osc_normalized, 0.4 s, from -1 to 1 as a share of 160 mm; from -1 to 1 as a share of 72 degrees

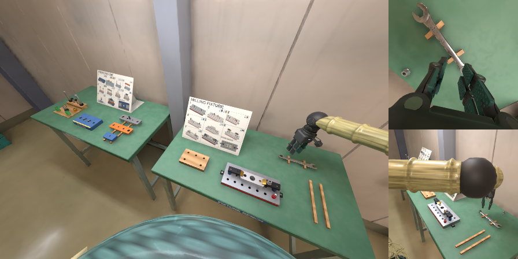R 800 -441 950, 0 1 -100, -43 90 1, 34. Base. Camera 129 18 1647, 69 17 -70, 24 -97 0

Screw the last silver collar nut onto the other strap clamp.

[0.497, -0.329, -0.050, -0.003, 0.000, 0.373, 0.40, 0.000, 0.000, 0.000]
